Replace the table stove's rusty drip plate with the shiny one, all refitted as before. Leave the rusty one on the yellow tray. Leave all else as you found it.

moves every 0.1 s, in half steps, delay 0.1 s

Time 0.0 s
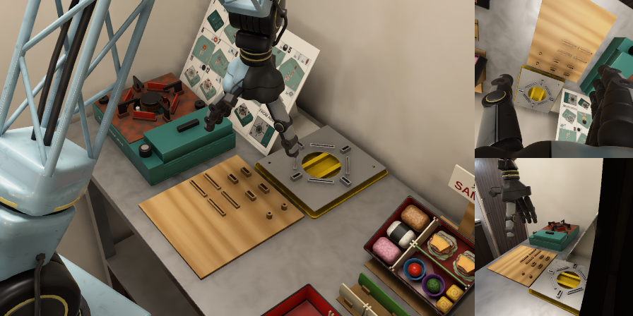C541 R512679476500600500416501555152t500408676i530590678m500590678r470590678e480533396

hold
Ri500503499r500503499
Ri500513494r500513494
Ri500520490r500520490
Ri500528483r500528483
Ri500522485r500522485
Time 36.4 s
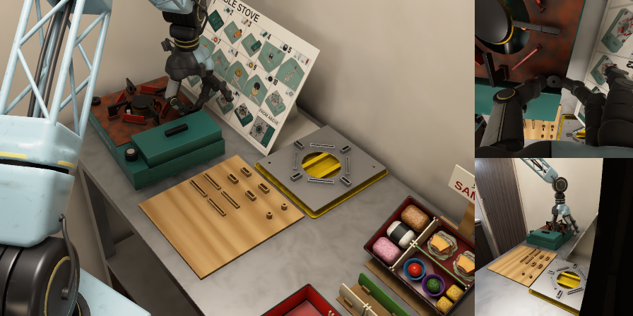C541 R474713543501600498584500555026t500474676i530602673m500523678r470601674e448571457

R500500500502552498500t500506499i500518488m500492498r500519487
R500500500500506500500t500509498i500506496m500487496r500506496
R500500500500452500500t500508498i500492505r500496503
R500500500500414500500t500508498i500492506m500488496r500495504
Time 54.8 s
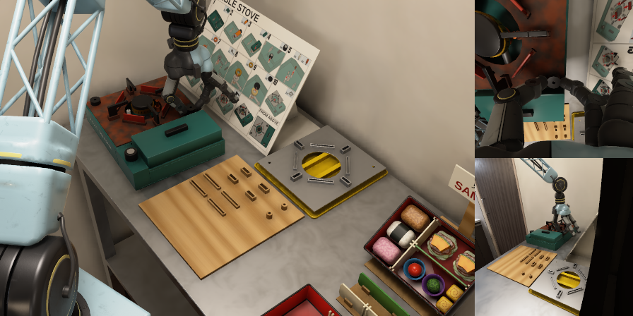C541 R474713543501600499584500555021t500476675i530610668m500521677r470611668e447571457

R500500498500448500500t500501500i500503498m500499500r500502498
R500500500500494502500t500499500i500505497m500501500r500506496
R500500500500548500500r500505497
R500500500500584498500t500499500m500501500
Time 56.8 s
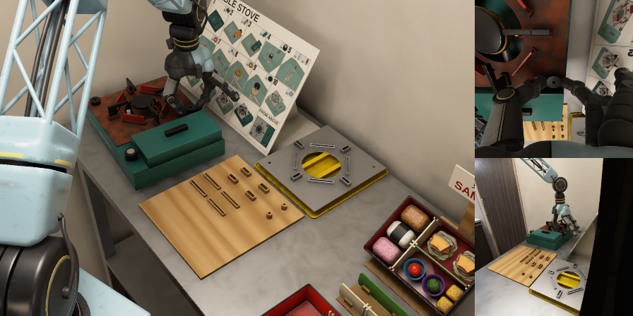C541 R474713543501600499594499533026t500473676i530614665m500523677r470614665e443572458

R500498500500516500500t500509498i500497502m500489497r500498502
R502500500500464500500t500508497m500489496r500492506
R500500500500420500500t500509497i500492506m500489496
R500500498500402502500i500492505r500492506
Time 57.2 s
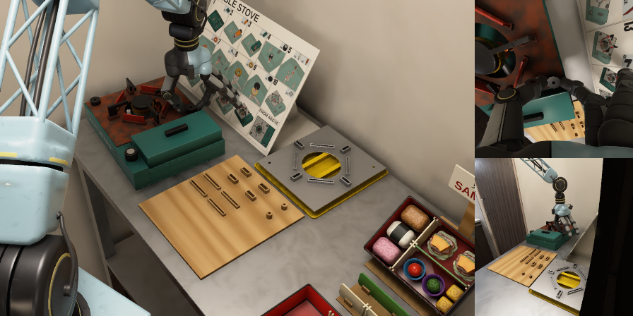C541 R474713543501600498593499536021t500476675i530615665m500521677r470614665e446571458

R500500498500402502500t500507498i500493505m500490497r500493504
R500500500500426500500t500503499i500499501m500495499r500498501
R500498500500462500500t500499500i500505497m500499500r500504497
R500500500500516500500m500501500
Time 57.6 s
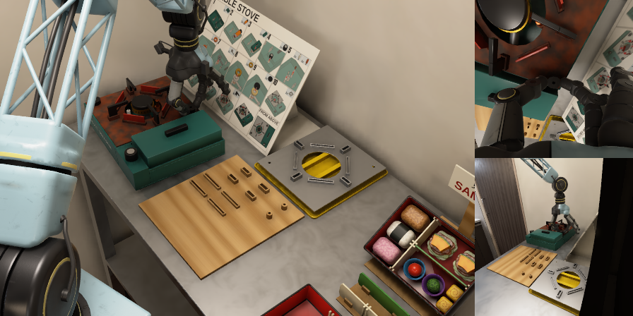C541 R474713543502600499555500584022t500476675i530610669m500521677r470608669e452570456

R500500500500566500500t500499500
R500500500500594500500t500499500m500501500r500501499e452504510
R500500500500600500500t500498500m500501500
R500500500500586498500t500502500i500510491m500497500r500511491
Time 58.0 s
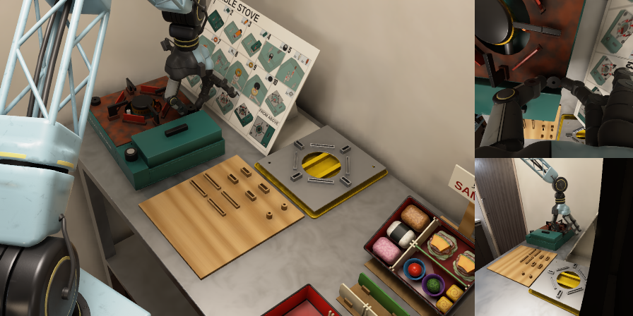C541 R474713543501600498588500547026t500474676i530614666m500523678r470613666e444571458

R500500500500552498500t500506499i500506495m500492498r500507495
R500500500500522500500t500509497i500498502m500488496r500497502
R500500498500506500500i500492506m500489496
Rt500508498m500488496r500492506
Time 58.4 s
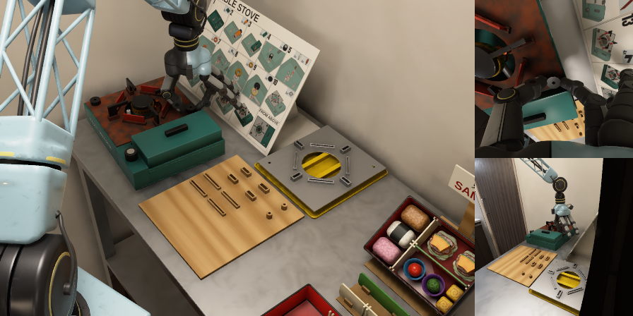C541 R474713543501600498599499515022t500476675i530619662m500521677r470619662e441572459

Ri500492506r500492505
Ri500492505r500492505
R502498500500484500500i500492505r500492505
R500498500500446500500i500496502r500492505
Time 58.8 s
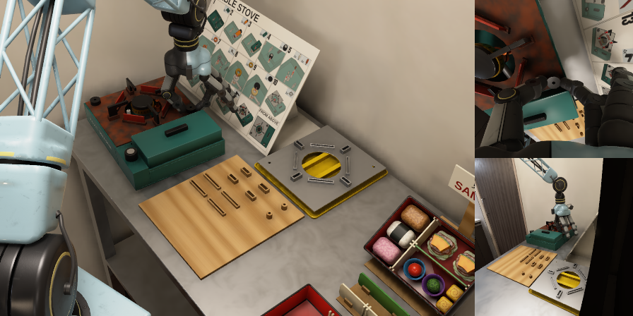C541 R474713543501600498599499514021t500476675i530609669m500521677r470608669e441572459

R500500498500414502500i500496502r500492504
R500500498500402502500i500495502r500492504
R500498500500406502500t500506498i500496502m500490497r500496502
R500498500500434500500t500502499i500501500m500496499r500501500
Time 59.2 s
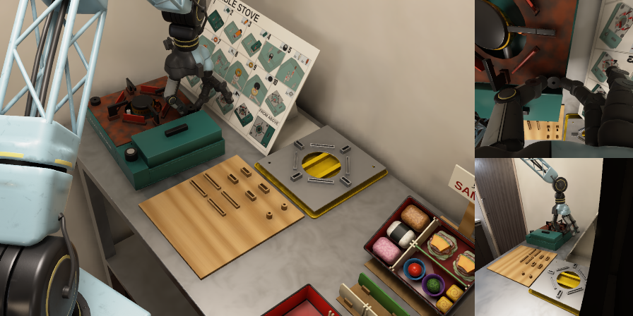C541 R474713543501600499577500564021t500477676i530602673m500521677r470598674e448571457

R500500498500472500500t500499500i500504498m500501500r500505498
R500500498500526500500r500504498
R500500500500574500500t500499500
R500500500500596500500t500499500m500500499
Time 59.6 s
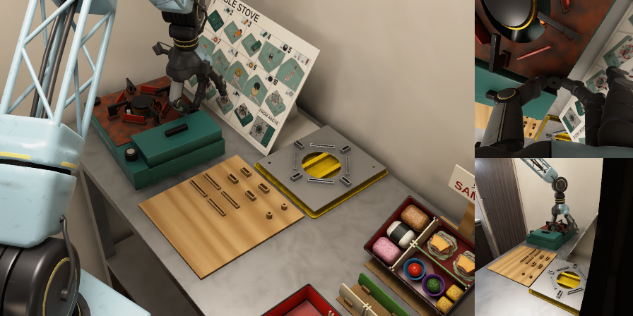C541 R474713543501600499562500579024t500476676i530603673m500523678r470601674e450570457

R500500500500600498500t500498500m500502500
R502498500500580498500t500503499i500520486m500496499r500522485
R500498502502544500500t500507498i500514490m500491498r500517489
R500500500500496500500t500510497i500502498m500487496r500504497
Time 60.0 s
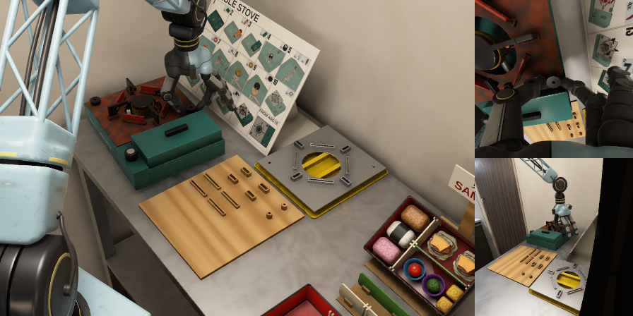C541 R474713543501600498598499518024t500475675i530614666m500522677r470612667e441572458

R500500498500442500500i500495504r500492505
R500500498500410500500i500496503
R500500498500400502500i500499500m500489497r500492505
R500500500500408502500t500505499i500499501m500492498r500495503
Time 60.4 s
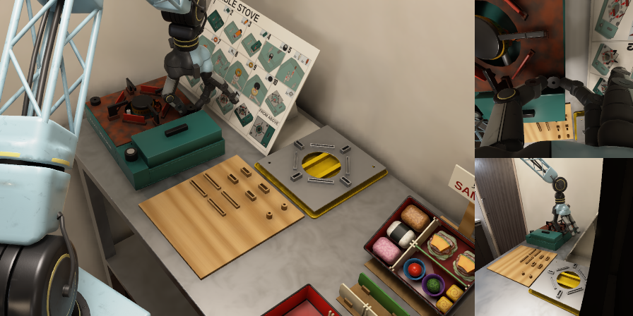C541 R474713543501600499586499551021t500476675i530611669m500521677r470610668e446571457

R500500500500440500500t500501500m500498500r500501499
R500500498500482500500t500499500i500499501m500501500r500505497
R500500498500538500500i500501500
R502500500500580500500t500499500
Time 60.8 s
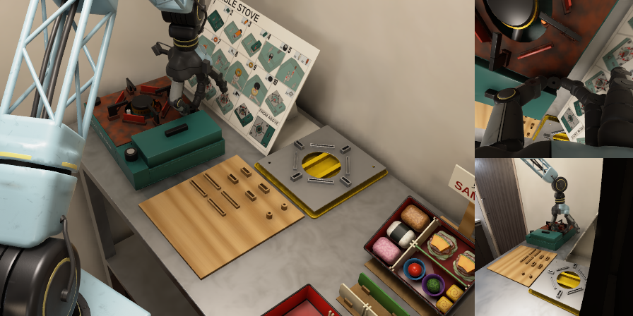C541 R474713543502600499555500584023t500476675i530610669m500522678r470608669e452570456

R500500500500598500500t500499500m500500499
R500500500500598500500i500507495m500501500r500513490
R500500500500574498500t500503499i500514488m500496499r500512491
R500500500500538498500t500507498i500510492m500491498r500504498
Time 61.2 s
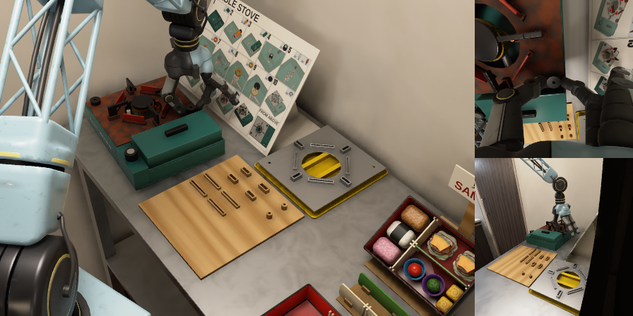C541 R474713543501600499597500525026t500474676i530612667m500523677r470617663e442572458

R500500500500484500500t500509497i500501499m500488496r500493505
R500500500500432502500t500508498i500496503m500489497r500492506
R500500500500406502500i500494504r500492506
R500498500500400500500i500496503r500497502
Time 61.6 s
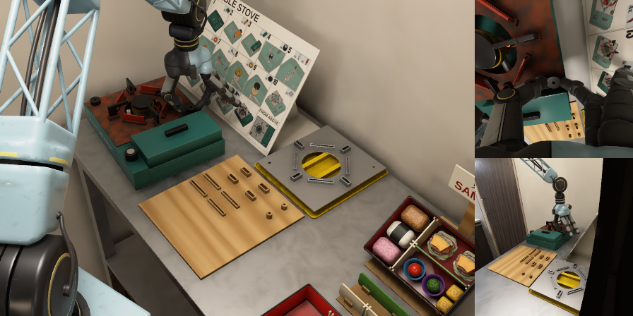C541 R474713543501600499589500547021t500476675i530612668m500521677r470610669e447571457

R500498500500414500500t500504499i500501500m500493498r500501499
R500500500500448502500t500501500i500505497m500499500r500503498
R500500500500494502500t500499500i500505497m500500499
R500500498500548500500m500501500
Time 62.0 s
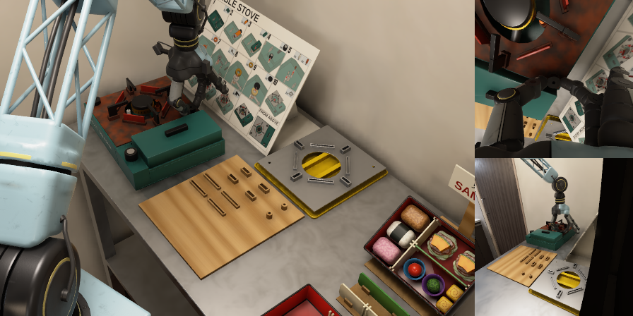C541 R474713543501600499555500584022t500476675i530610669m500521677r470606672e452570456

R500500500500584498500t500499500
R500500500500598498500t500499500m500501500
R500500500500596498500t500501500i500512490r500513490
R500500500500568500500t500504499m500495499r500514489
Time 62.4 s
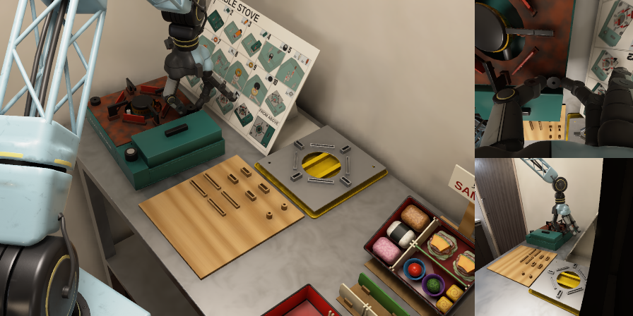C541 R474713543501600499589499545026t500474676i530611668m500523677r470609669e445571458

R500500500500528500500t500508498i500507495m500490497r500507494
R502500498500472500500t500508497i500498501m500488496r500497502
R500500498500426500500i500494505m500490497r500492506
R502500498500404500500t500508498i500492506m500489497r500492506
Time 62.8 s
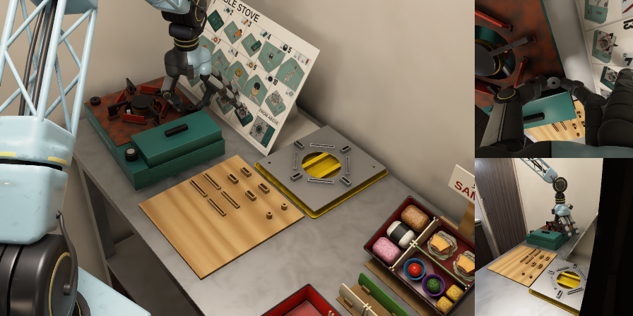C541 R473713543501600499594499533021t500476675i530616664m500521677r470617663e445571458

R502498498500400502500i500492505r500492505
R500498500500420502500t500504499i500498501m500495498r500498501
R502500500500454502500t500499500i500505496m500500499r500505497
R500500498500504500500
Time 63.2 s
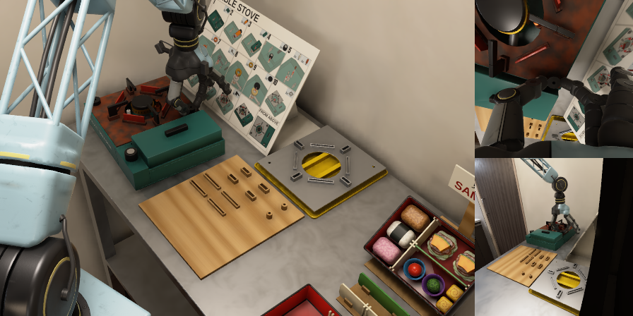C541 R474713543501600499559500581021t500477675i530609669m500521677r470609669e451570456

R500500500500558500500t500499500m500501500
R500500500500590498500
R500500500500598498500t500499499m500501500r500502498
R500498500500590498500t500501500i500509492r500509492
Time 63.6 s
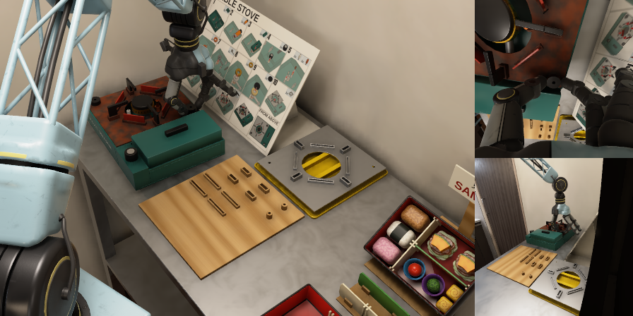C541 R474713543501600499587500550026t500474676i530615665m500523677r470615665e445571458

R502498500500560500500t500505499i500506495m500495499r500507494
R502500500500528500500t500508498i500497502m500490497r500503498
Rt500508498i500492506m500489497r500496503
R500500500t500508498r500493505
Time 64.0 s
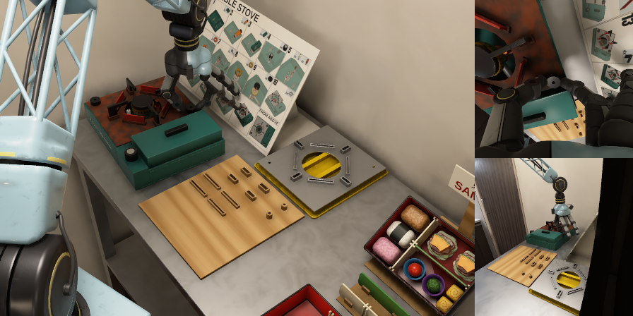C541 R474713543501600498599499514022t500476675i530620661m500521676r470618663e441572459

Rt500508498i500492505r500493505
Ri500492505r500492505
R500500500500490500500i500492505r500492505
R500500500500454500500i500492505r500492505
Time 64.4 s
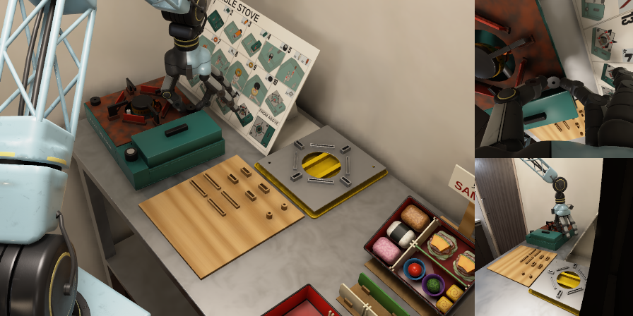C541 R474713543501600498599499515021t500476675i530608669m500521677r470609669e442572459

R502500500500418500500i500492504m500490497r500493504
R502500500500404502500i500492504
R500500500500404502500i500493504r500496502
R500498500500432502500
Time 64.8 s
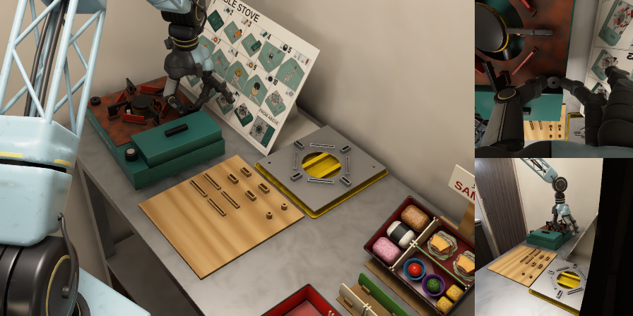C541 R474713543501600499579500561021t500476675i530600673m500521677r470602673e448571457

R500496500500470500500i500497502r500497501
R500496500500494500500
Rr500497501
Rt500508498m500489497r500497501
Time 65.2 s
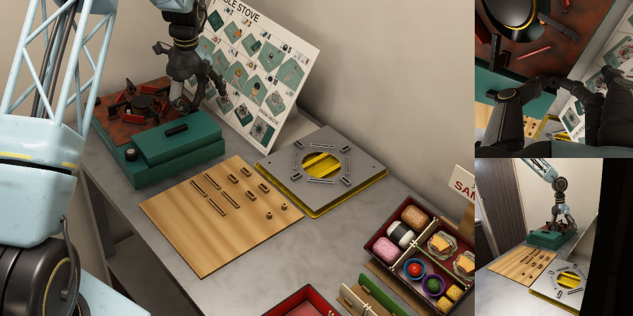C541 R474712543502600499556500583021t500477675i530595676m500521677r470598675e452570456

hold
Rm500490497
R500498500500496500500t500503499m500496499r500501500
R500502500500492500500t500500499m500500499
R500502498500520500500t500499500m500501500
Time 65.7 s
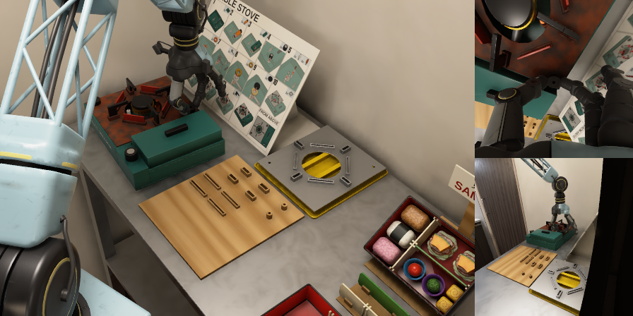C541 R474712543501600499556500583022t500476676i530595676m500521677r470596676e452570456

R500502498500566500500t500499500
R500502500500592500500t500499500m500501500
R500502500500598498500t500498500m500501500
R500500500500586498500t500503499i500529481m500497499r500527482
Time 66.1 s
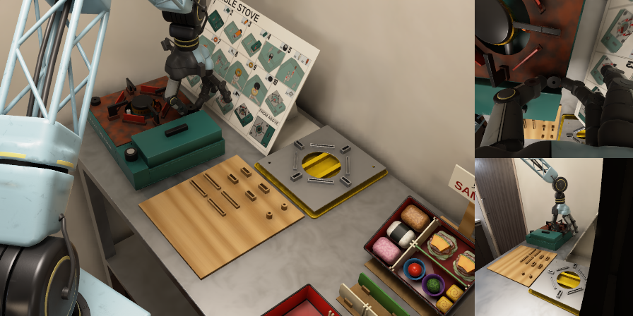C541 R474713543501600499583500555026t500474676i530595676m500523678r470597676e447571457

R500498500500552498500t500507498i500525485m500492498r500523485
R502500500500506500500t500510497i500511493m500488496r500510494
R502500498500452500500i500493505r500492505
R500500498500416500500i500492506m500489497r500492505
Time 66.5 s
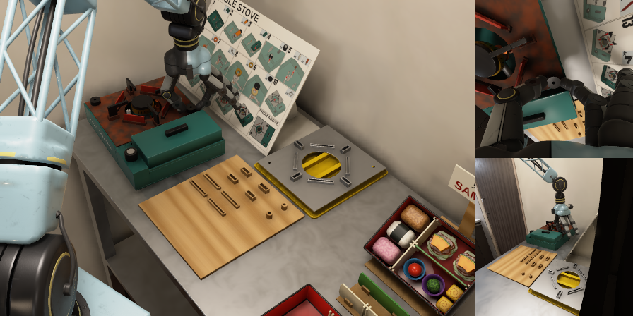C541 R474713543501600498597499524021t500476675i530615665m500521677r470616664e443571458

R500500498500402502500i500492505r500492505
R500500500500404502500i500492505r500492505
R502496500500438502500r500492505
R500494498500478500500i500493504r500492504
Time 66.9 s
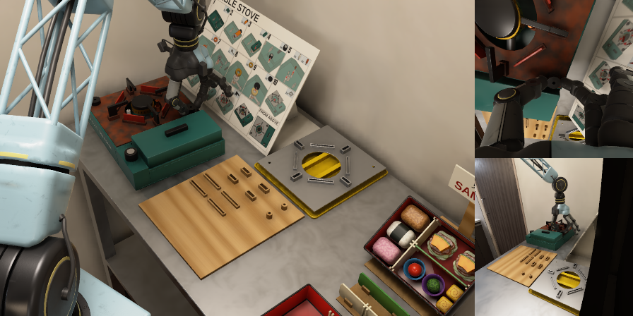C541 R474713543501600499564500577021t500477675i530606671m500521677r470606670e451570457

Rr500492504
hold
hold
R502500500500494502500t500504499m500494498r500499500
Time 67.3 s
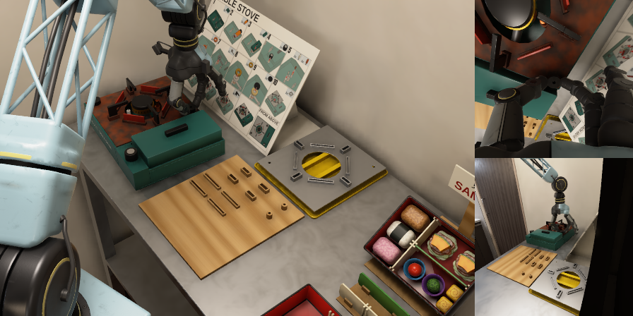C541 R474712543502600499557500583021t500477675i530600674m500521678r470597675e452570456

R502502500500496500500t500501500i500501500m500499500r500502499
R502502500500534500500t500499500m500501500
R500502500500576500500
R500502500500596498500t500499500m500501500
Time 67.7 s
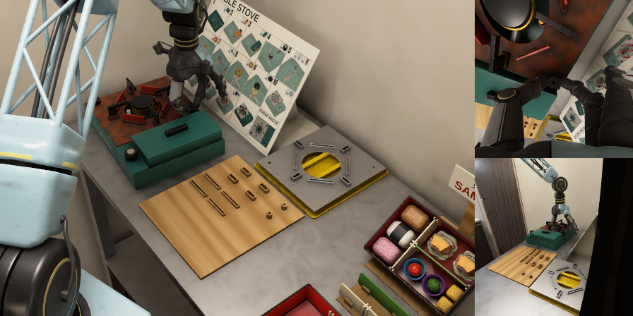C541 R474713543501600499563500578023t500476676i530601674m500522678r470597675e451570456

R500500500500600498500i500506496r500509495
R500498500500576498500t500504499i500522484m500495499r500526483
R500500500500540500500t500507498i500516489m500490497r500519489
R500500500500490500500t500510497i500502498m500487496r500502499
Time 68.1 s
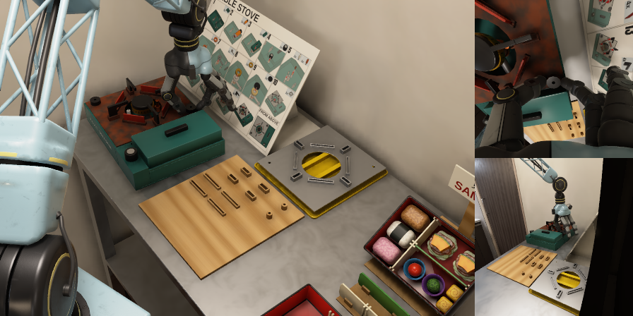C541 R474713543501600499598499521025t500474676i530608670m500523678r470607670e442572458

R500500500500438500500i500492505
R500500500500408502500r500493505
R500500498500400502500i500492505m500488496r500500499e540496491
R500498498500414502500i500492505r500503498
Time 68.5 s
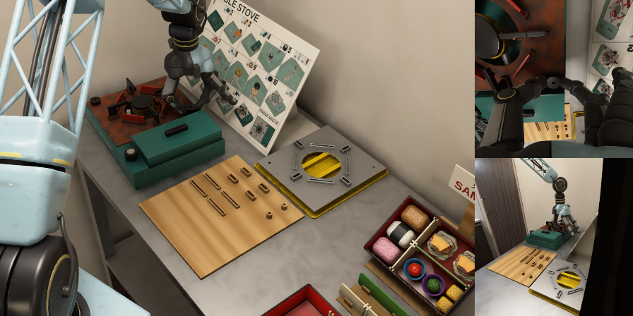C541 R474713543501600499585500553022t500476676i530610668m500521677r470606672e447571457

R500496500500452500500i500492505r500503498
R500494500500484500500i500492504r500503498
Ri500493503
hold
